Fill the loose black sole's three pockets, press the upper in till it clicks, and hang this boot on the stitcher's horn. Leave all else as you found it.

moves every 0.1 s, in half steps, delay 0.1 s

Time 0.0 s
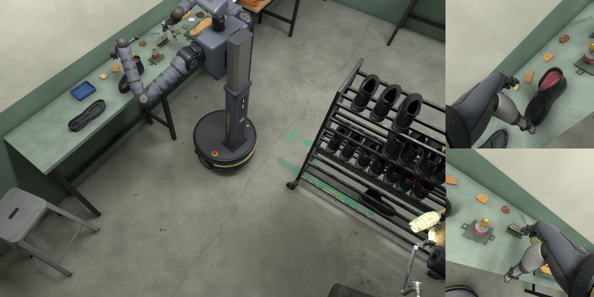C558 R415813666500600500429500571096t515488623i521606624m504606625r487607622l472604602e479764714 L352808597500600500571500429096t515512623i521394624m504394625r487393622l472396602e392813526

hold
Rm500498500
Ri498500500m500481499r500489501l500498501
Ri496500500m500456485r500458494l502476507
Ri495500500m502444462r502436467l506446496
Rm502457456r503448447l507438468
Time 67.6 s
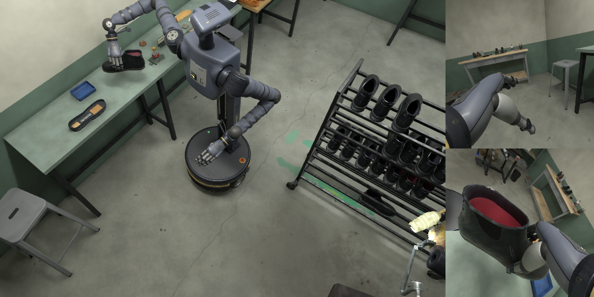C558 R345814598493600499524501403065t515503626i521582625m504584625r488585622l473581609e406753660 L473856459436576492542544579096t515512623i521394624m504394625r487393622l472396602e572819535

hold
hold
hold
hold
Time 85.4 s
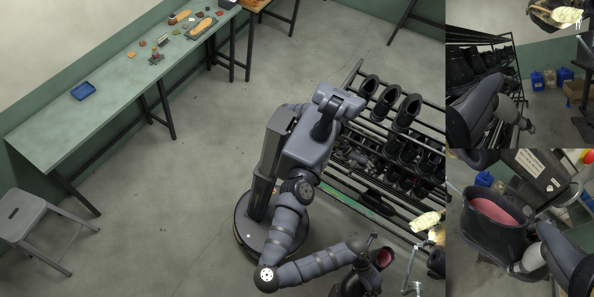C558 R633802293499600500571501430065t516503626i520582625m504584625r489585621l473581609e539766289 L686856429523576440413544522096t515512623i521394624m504394625r487393622l472396602e588819507

hold
hold
hold
hold
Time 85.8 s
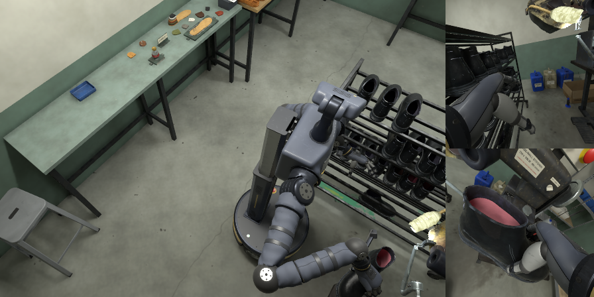C558 R633803293499600500571501429065t516503626i519582625m504584625r488585622l473581609e539766289 L686856429523576440413544522096t515512623i521394624m504394625r487393622l472396602e589819506

hold
R500500502 L500502500
R500508502e500512500 L500512502e500512500
R500522502e502528500 L500526502e500528500
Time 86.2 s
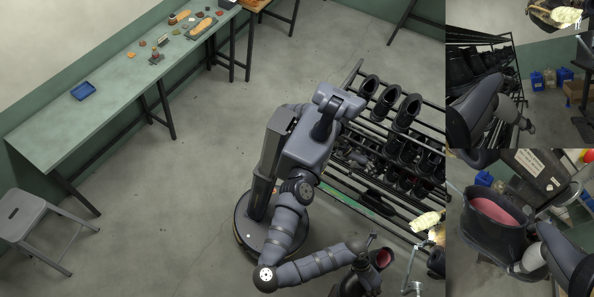C558 R633803293499600500571501429065t516503626i519582625m504584625r488585622l472581609e539766289 L686856429523576440413544522096t515512623i521394624m504394625r487393622l472396602e589819506

R500536500e502540500 L500540500e500540500
R500546500e500542500 L500548500e504542503
R500550500e498542502 L500552500e504542503
R500542502e498540500 L500546502e502540502
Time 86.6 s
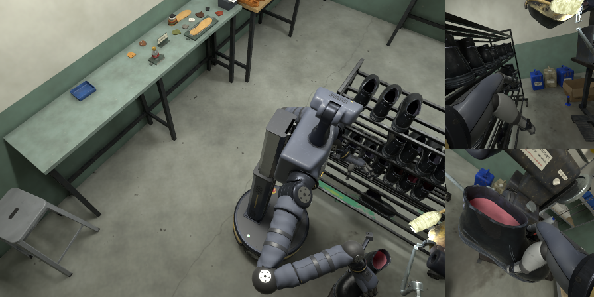C558 R633812293499600500571501429065t516503626i519582625m504584625r488585622l472581609e539773289 L686865429523576440413544522096t515512623i521394624m504394625r487393622l472396602e589826507

R500536502e500538500 L500540502e500540500
R500534502e500538500 L500540502e500540500
R500536500e500540500 L500540500e498540500
R500536500e500540500 L500538500e498540500
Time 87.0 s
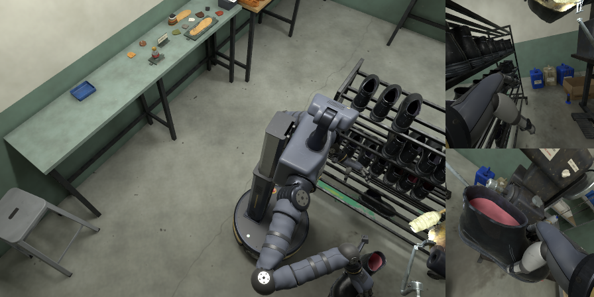C558 R633821293499600500571501430065t516503626i519582625m504584625r488585622l472581609e539782289 L686875429523576440413544522096t515512623i521394624m504394625r487393622l472396602e589835507

R500536502e500540500 L500538500e498540500
R500536502t500563483m501482495e500538500 L500540502e500540500
R500536502e500538500 L500540502e500540500
R500530500e500540500 L500534500e496540497
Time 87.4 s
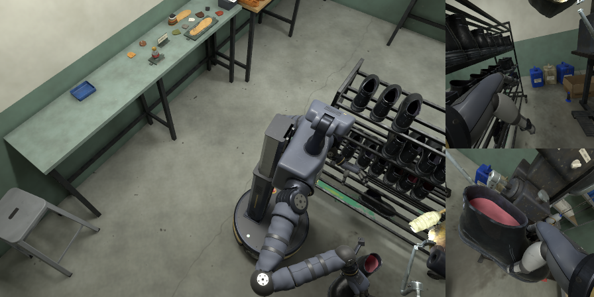C558 R633830293499600500571501430065t516503626i519582625m504584625r488585622l472582609e539791289 L687883429523576440413544522096t515512623i521394624m504394625r487393622l472396602e589844507

R500522500e502538498 L498524500e495538495
hold
hold
hold
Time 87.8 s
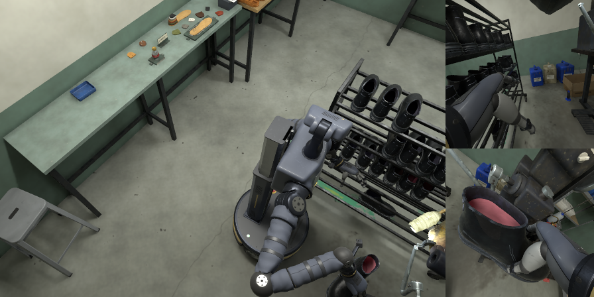C558 R633834293499600500571501429065t515503626i519582625m504584625r488585622l472582609e539798289 L686887429523576440413544522096t515512623i521394624m504394625r487393622l472396602e588851506

hold
hold
R503496509502498498500
R505494519507496497500
R512492535511492494500
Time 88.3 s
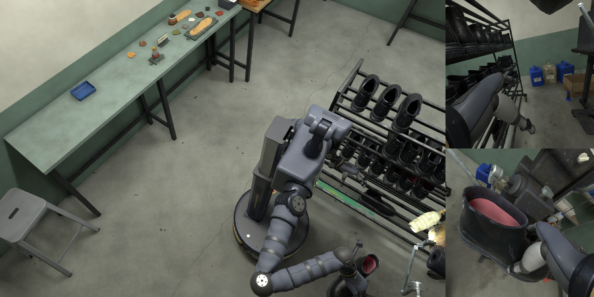C558 R634834294499600501571501430065t515503626i519582625m504584625r488585622l472582609e539798289 L686887429523576440413544522096t515512623i521394624m504394625r487393622l472396602e588851506

R520492552516488490500
R529488570520484487500
R532486585525482486500
R537486595529478485500
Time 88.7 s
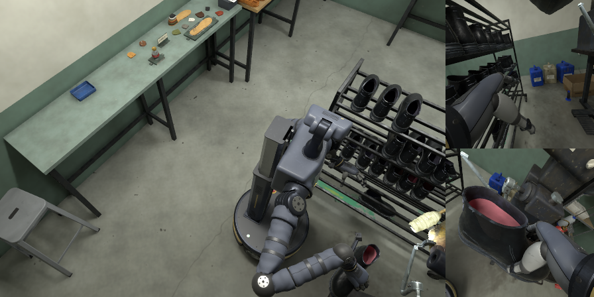C558 R638833305505599512577504436065t515503626i519582625m504584625r488585622l472582609e541799288 L686887429523576440413544522096t515512623i521394624m504394625r487393622l472396602e588851506

R540486600531478483500
R542486602532478481500t503563484i501468492m500482496r500491499
R542488602534476481500
R542488602533476483500
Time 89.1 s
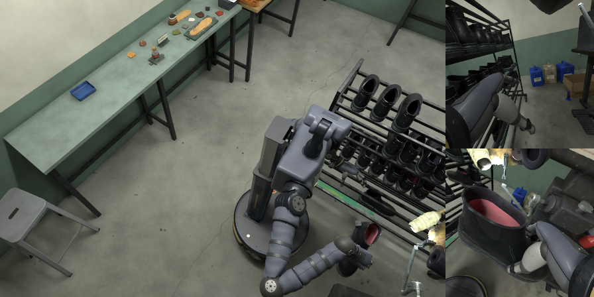C558 R647830327513593534587506451065t515503626i520582625m504584625r488585622l472582609e549804285 L686887429523576440413544522096t515512623i521394624m504394625r487393622l472396602e588851506

R542486600531478483500
R540488598529478483500
R537490591529480483500e562540504
R532490576525482486500e552536505
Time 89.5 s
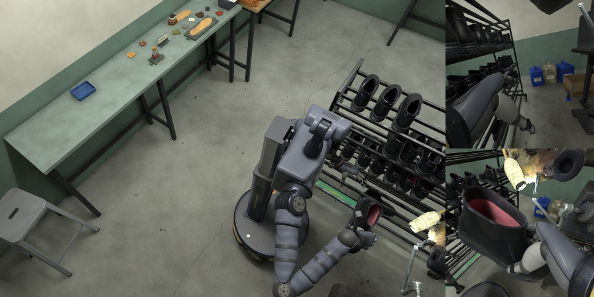C558 R657827352516579559595503470065t515503626i521582625m503584625r488585622l472582609e566815284 L686887429523576440413544522096t515512623i521394624m504394625r487393622l472396602e588851506

R525492557520486489500e541530507
R514494535513492494500 L500500500
R507496519507496495500
R502496511
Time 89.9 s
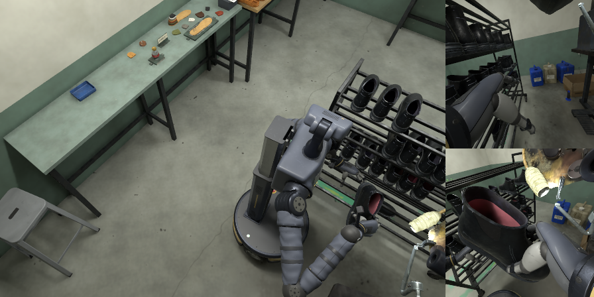C558 R661826363514571569598501479065t515503626i520582625m503584625r488585622l472582609e572820285 L686887429523576440413544522096t515512623i521394624m504394625r487393622l472396602e588851506

R501498506502500498500t504563484l500498501
hold
R500498500502500500500l500496501
R500498500
